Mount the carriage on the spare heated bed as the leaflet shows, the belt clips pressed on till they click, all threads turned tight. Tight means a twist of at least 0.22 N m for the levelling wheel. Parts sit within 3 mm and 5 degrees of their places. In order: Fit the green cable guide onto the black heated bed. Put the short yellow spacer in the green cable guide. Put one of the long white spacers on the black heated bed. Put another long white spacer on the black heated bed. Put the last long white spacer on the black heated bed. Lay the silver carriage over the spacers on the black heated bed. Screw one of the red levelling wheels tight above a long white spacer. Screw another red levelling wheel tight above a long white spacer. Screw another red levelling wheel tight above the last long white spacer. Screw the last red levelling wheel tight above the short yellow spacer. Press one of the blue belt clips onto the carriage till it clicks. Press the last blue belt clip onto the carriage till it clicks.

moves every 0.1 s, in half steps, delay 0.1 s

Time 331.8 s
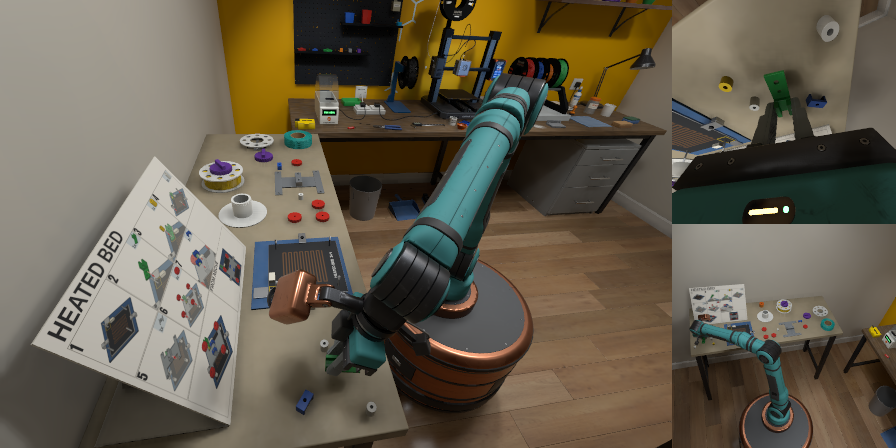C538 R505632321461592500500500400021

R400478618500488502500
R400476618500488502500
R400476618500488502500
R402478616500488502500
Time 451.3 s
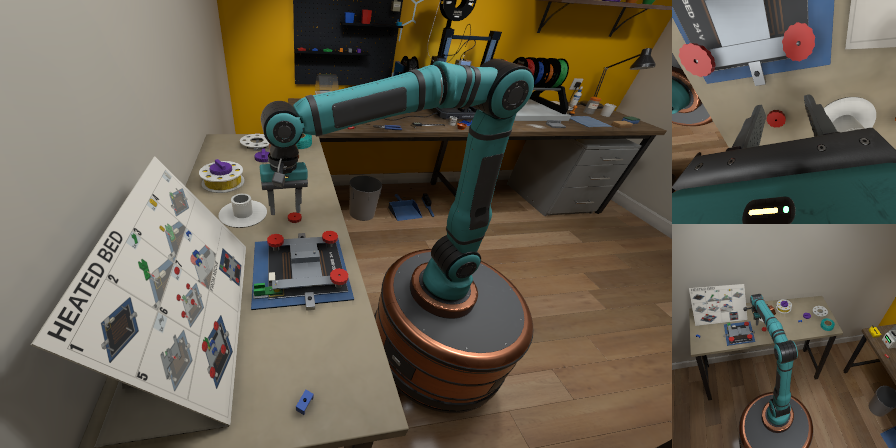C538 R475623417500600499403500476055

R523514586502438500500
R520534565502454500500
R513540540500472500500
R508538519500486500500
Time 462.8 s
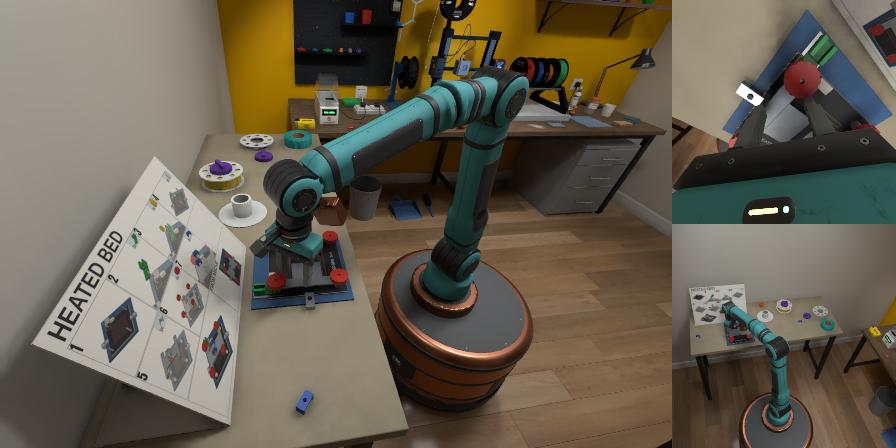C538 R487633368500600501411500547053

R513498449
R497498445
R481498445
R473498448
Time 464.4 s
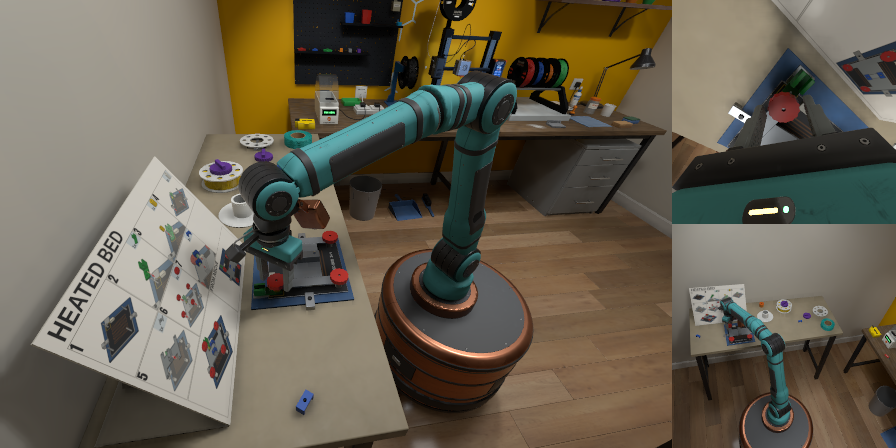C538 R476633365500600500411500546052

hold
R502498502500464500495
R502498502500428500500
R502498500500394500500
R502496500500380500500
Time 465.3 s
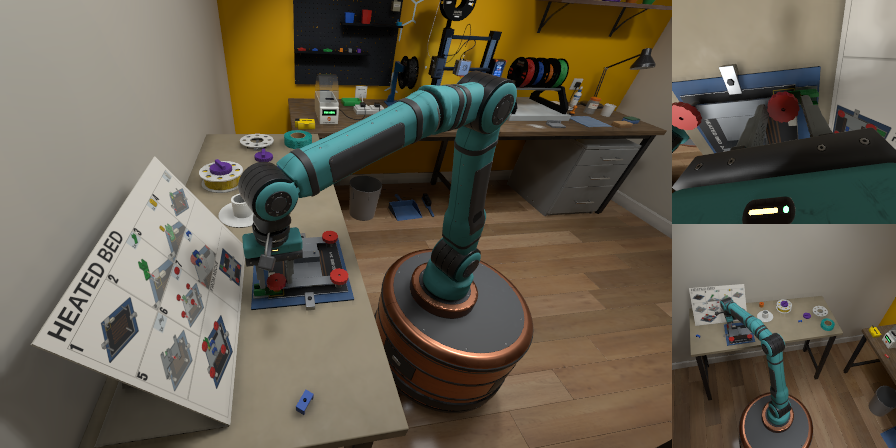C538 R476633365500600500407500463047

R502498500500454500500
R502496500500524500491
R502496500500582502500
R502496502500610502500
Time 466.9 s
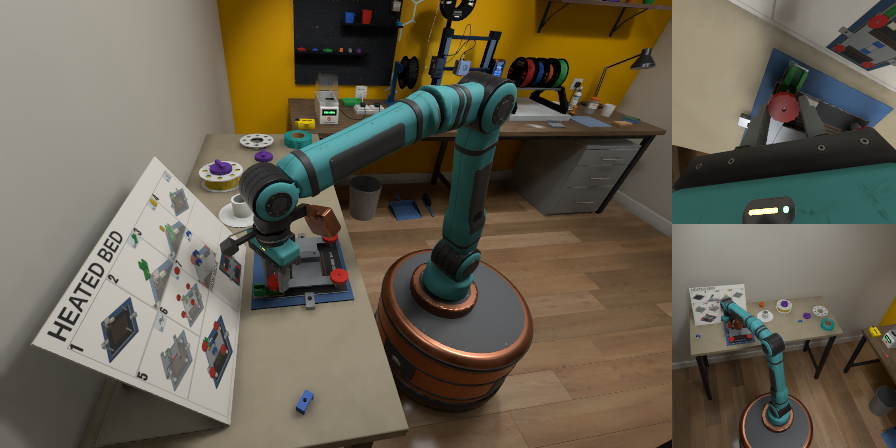C538 R476633365500600501427500569040

R502496502500466500510
R502496502500432500507
R502496500500400500500
R502498500500386500500
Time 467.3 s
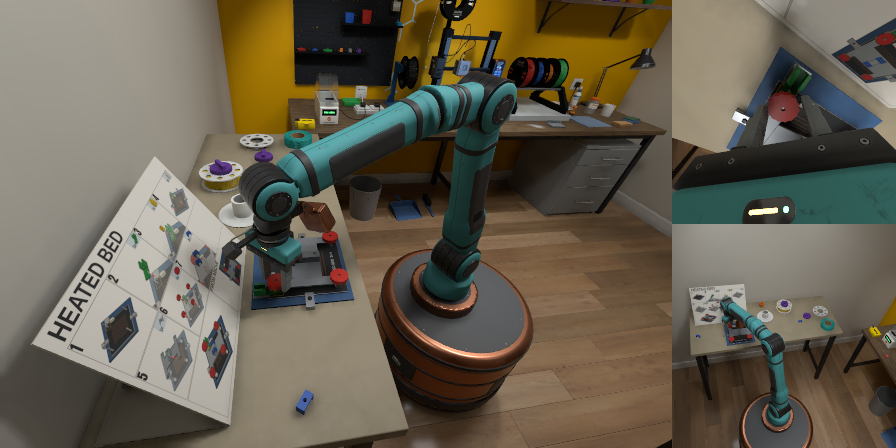C538 R476633365500600501414500552047

R502498500500378500500
R502498500500376500500
R502496502498374502500
R502496500498376502500
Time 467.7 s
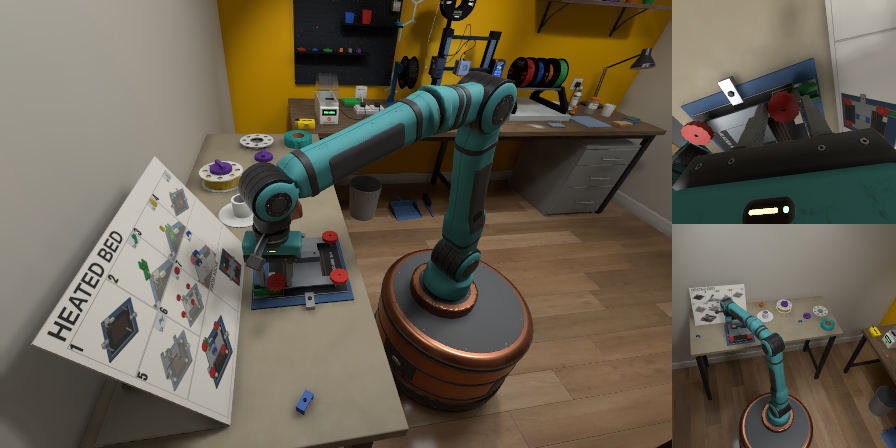C538 R476633365500600501401500486047

R502496502500382502500
R502496500500398500500
R502498502500458500500
R502498502500526500490
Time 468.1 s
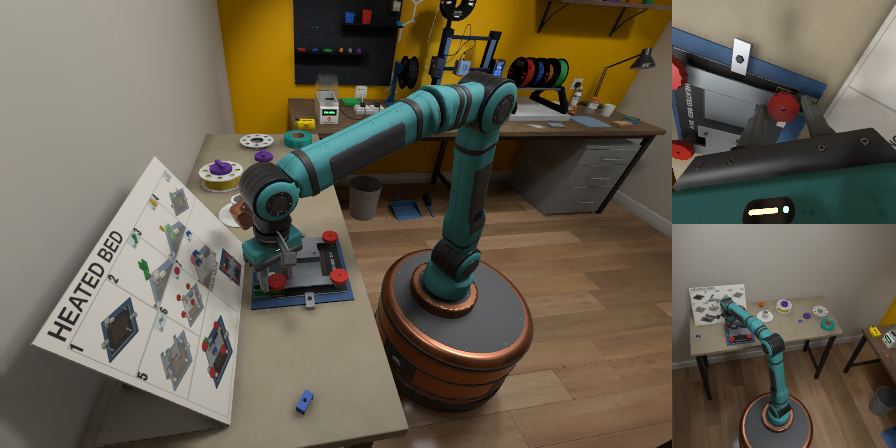C538 R476633365500600500430500429047

R504496503500584502500
R504496501500612502500
R502496500500622500500
R502496500500624500495
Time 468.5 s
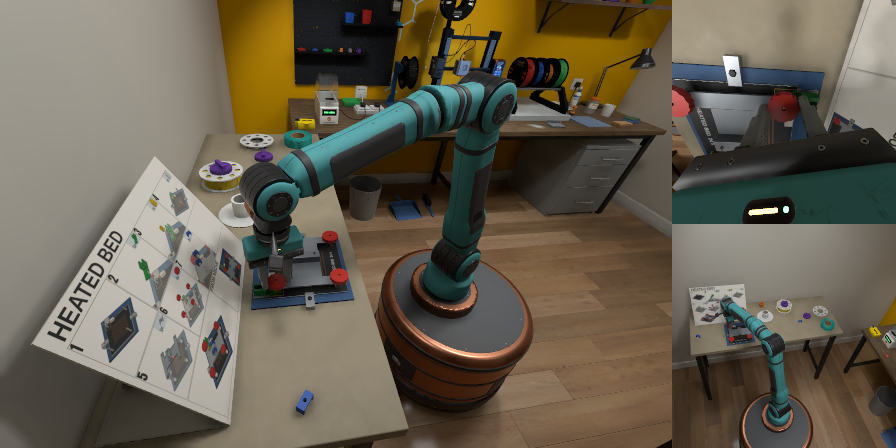C538 R476633365500600500407500464041

R502496500500624500500
R502496500500624500500
R502496500500618500500
R502496500500602500510
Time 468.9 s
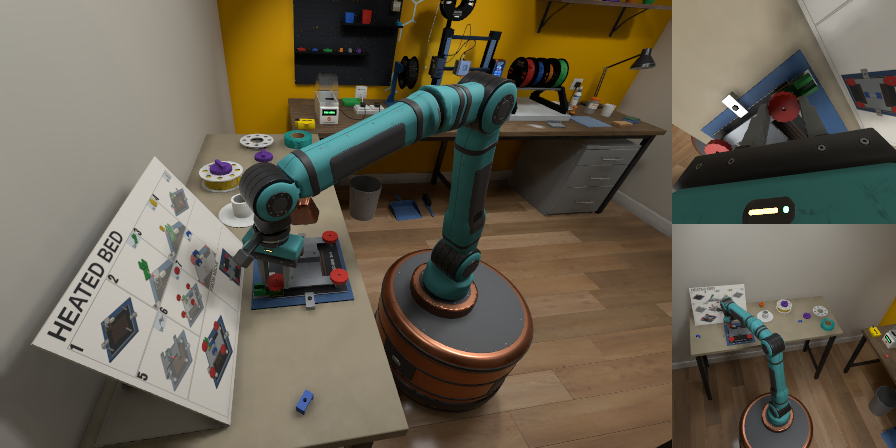C538 R476633365500600501406500533041

R502496500500542500507
R502496500500480500500
R502496502500444500500
R502496502500442500500
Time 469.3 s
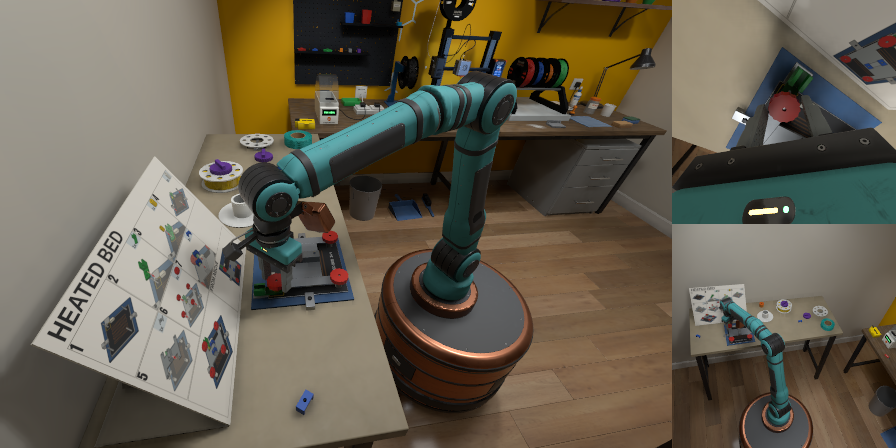C538 R476633365500600501415500552048

R502496502500450502500
R502498502498456502500
R502498502498458500500
R502498502500454500500
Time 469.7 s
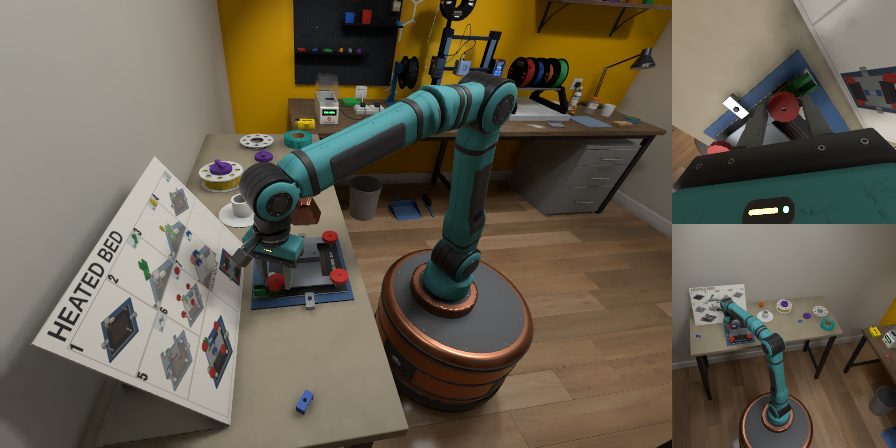C538 R476633365500600500403500525048

R502496500500432500500
R502496500500408500500
R502496500500388500500
R502498502500380500500
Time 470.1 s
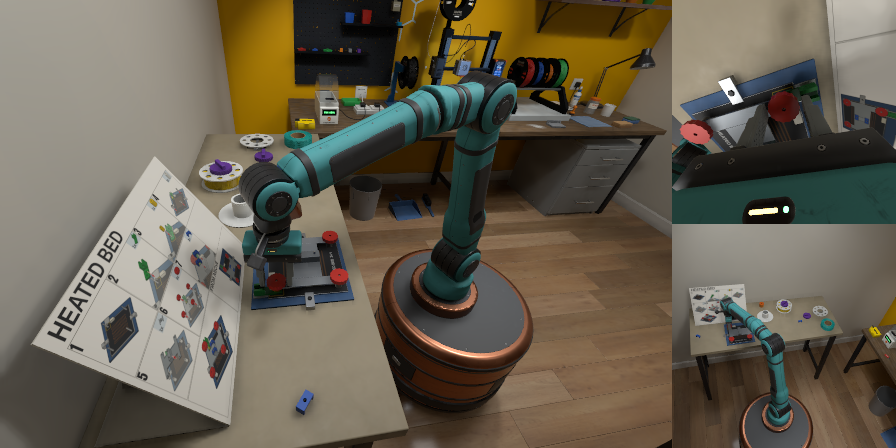C538 R476633365500600500400500493048

R502498502500382502500
R502496502500398502500
R502496500500458502500
R502496500500526500490
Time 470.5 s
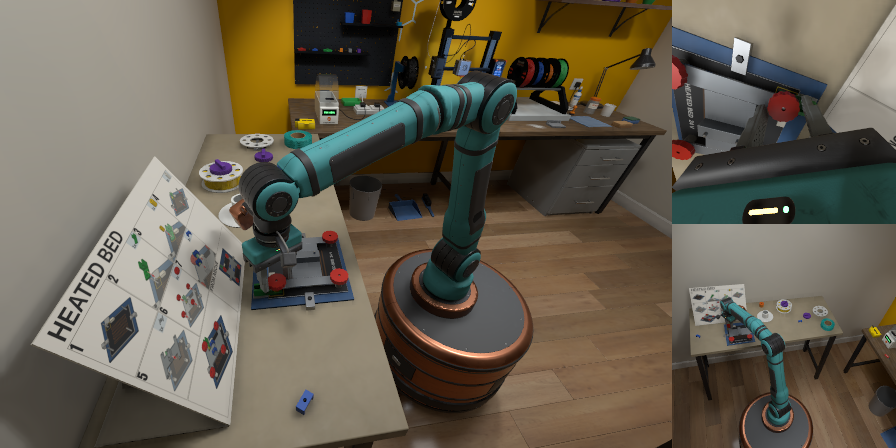C538 R476633365500600500429500429048

R502498500500582500500
R502498502500612500500
R502498500500622500500
R502498500500484500500
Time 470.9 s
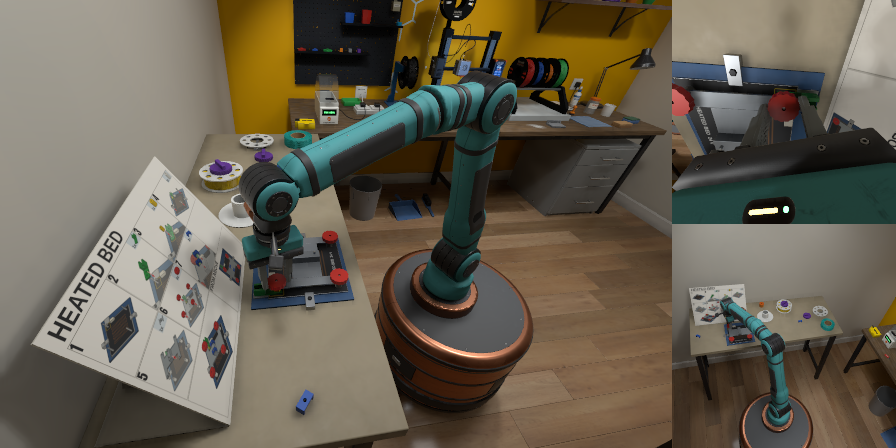C538 R476633365500600500411500455040

R502498500500444500495
hold
hold
hold
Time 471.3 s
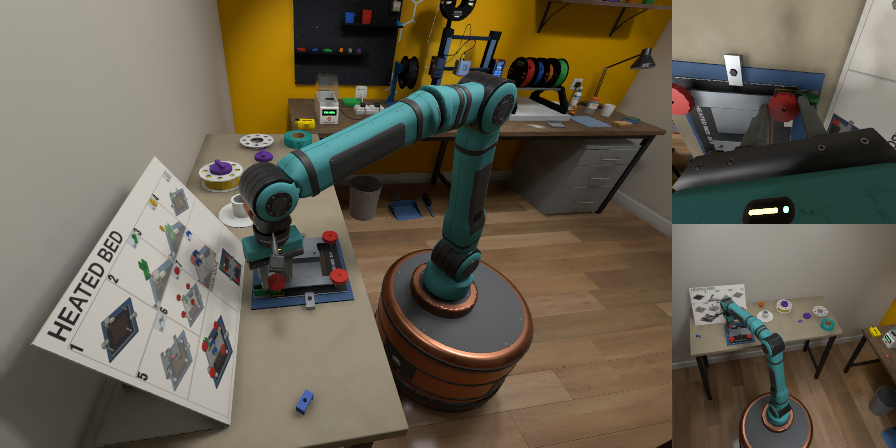C538 R476633365500600501411500454040

R502496502500510500504
R502496502500524500500
R502496502500536500500
R502496502500540500500
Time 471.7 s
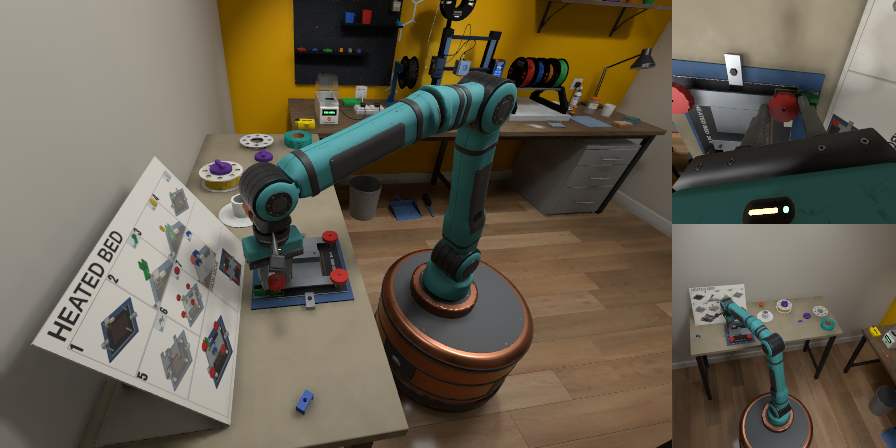C538 R476633365500600501412500453040

R502496502500540500500
R502496502500540500500
R502496502500530500500
hold
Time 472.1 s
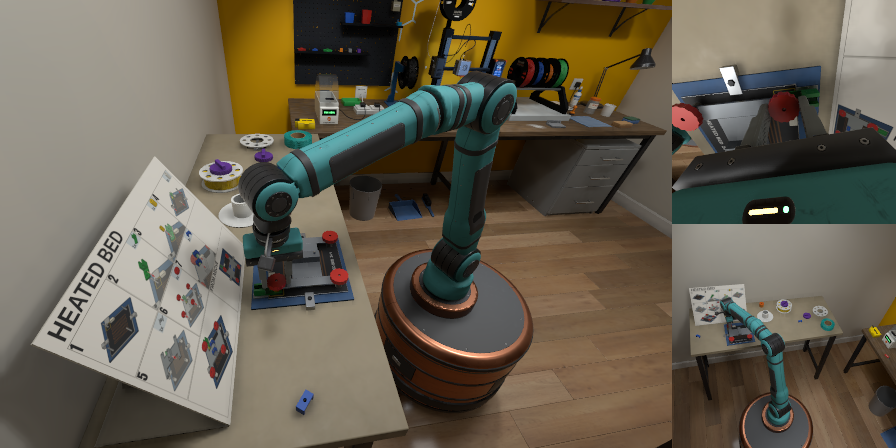C538 R476633365500600501403500475040

hold
hold
hold
R502496502500502502510
R502496502500502502509
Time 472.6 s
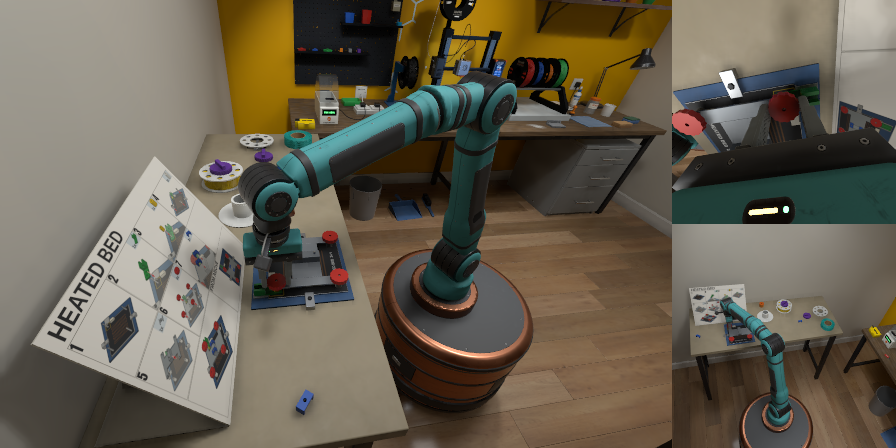C538 R476633365500600500402501479040

hold
hold
R502486500
R502464498
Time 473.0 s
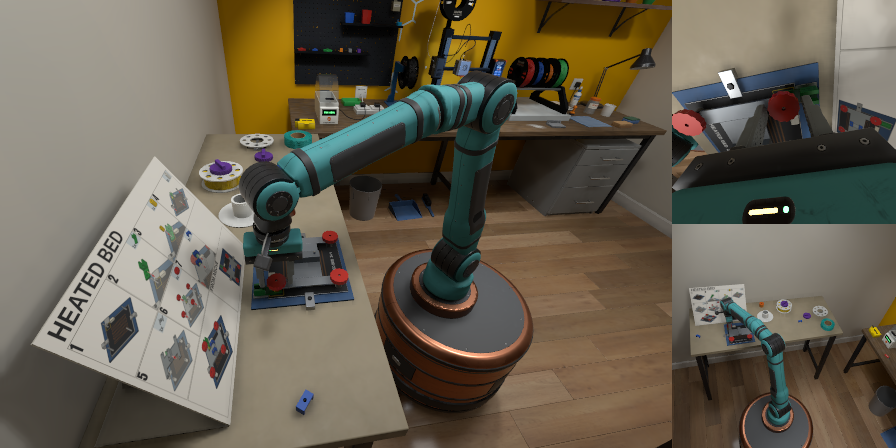C538 R476633365500600500402500480049

R509446481502492500496
R519438450506478501500
R534448414510462503500
R542466383513448506500
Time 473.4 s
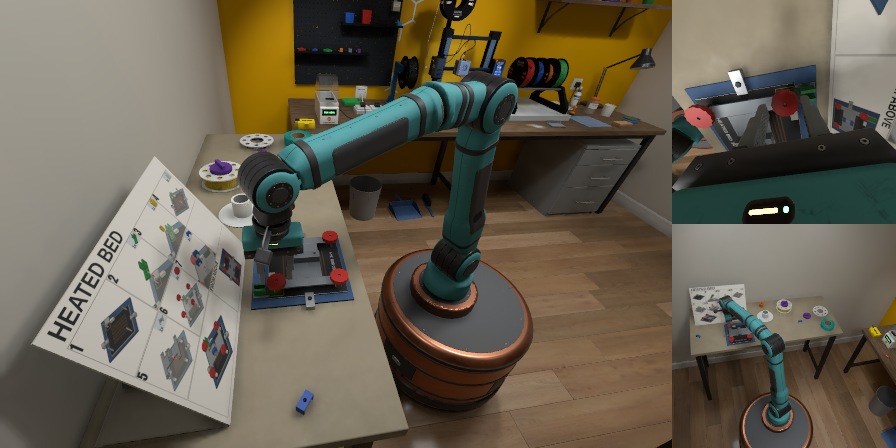C538 R477627362500600501403500476045

R549484363515438508500
R550494353515434508500
R550496349515434510500
R553496348513434512500
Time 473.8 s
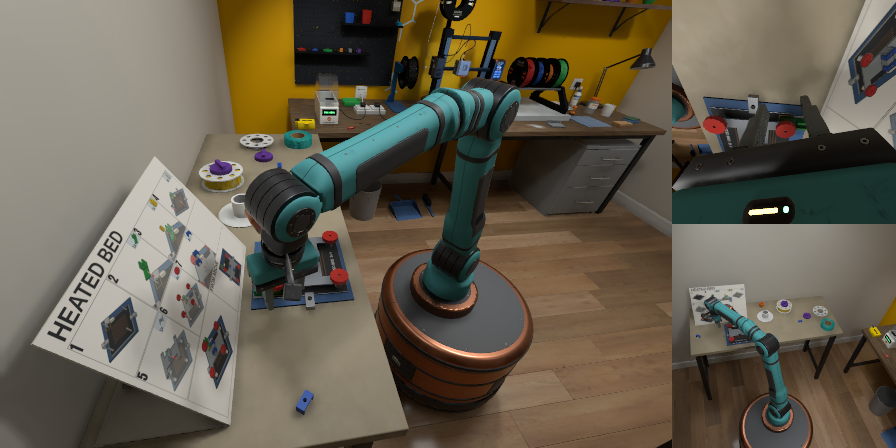C538 R484623341494599509415500447045

R550500353510436513500
R547506363508440513500
R537518388505452511500
R526534425503466506500
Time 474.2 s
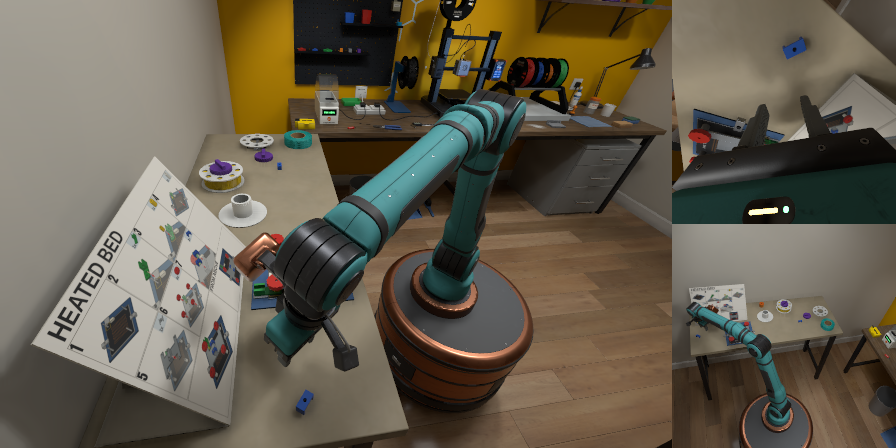C538 R491623320485598512437500422045

R515538460501482504500
R506534485500492502500
R505522495
hold
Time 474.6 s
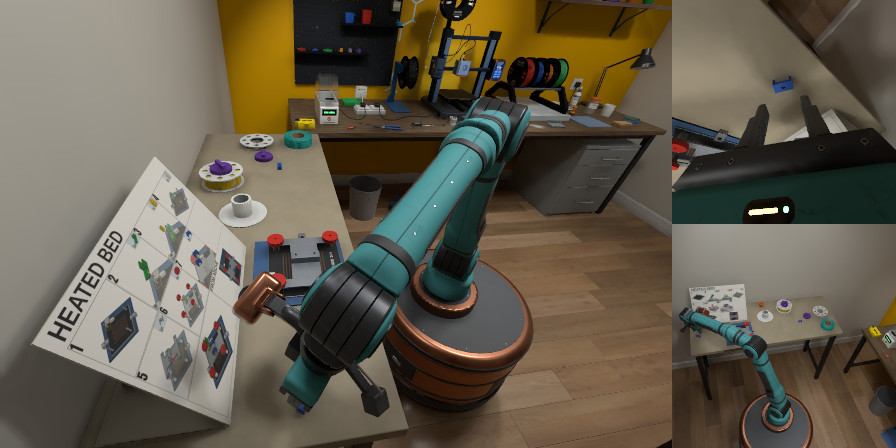C538 R495628307478597511453500412045

hold
R502498502
hold
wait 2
R502520500
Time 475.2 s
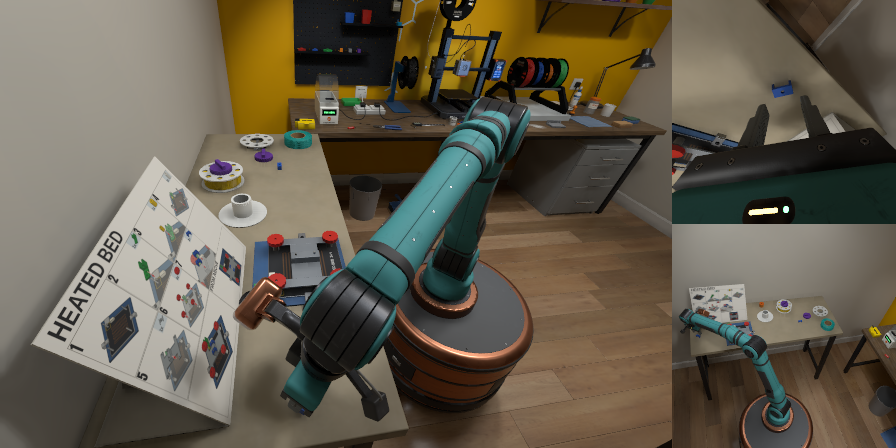C538 R495631307478597511453499412045

R502540502
R500554502
R502550502
R502534502
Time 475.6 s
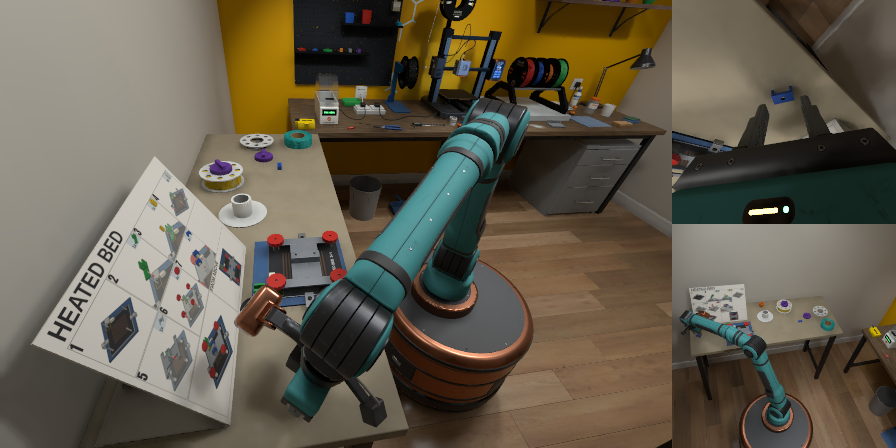C538 R495636307478597511453499412045

R502516500500500500479
hold
R502498500
hold
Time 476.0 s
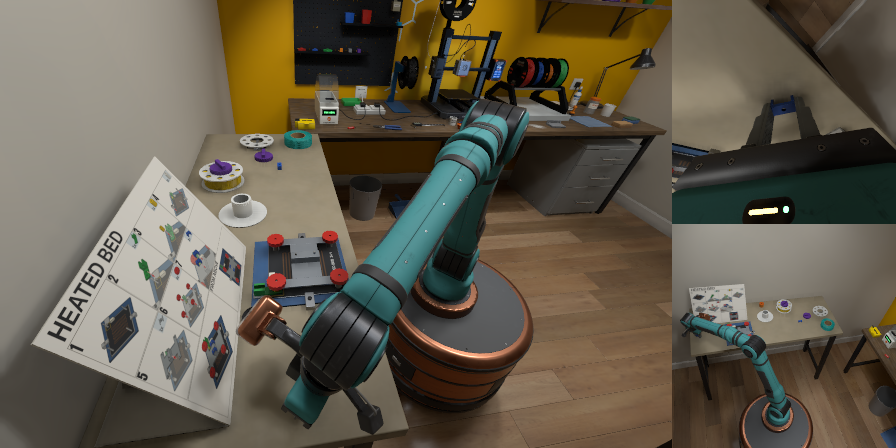C538 R495640307479597511453500412030

R502494502
R501478504500500500490
R501458510500498500500
R499446540500492500500
R494446574500482500500
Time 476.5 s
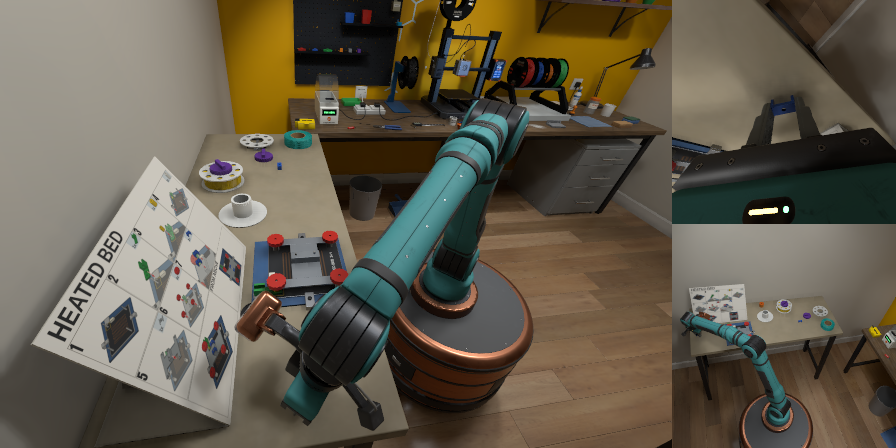C538 R495638307479597511453500412030

R487456611500474500500
R484464635500468502500
R482472647500466502500
R484474653500464502500
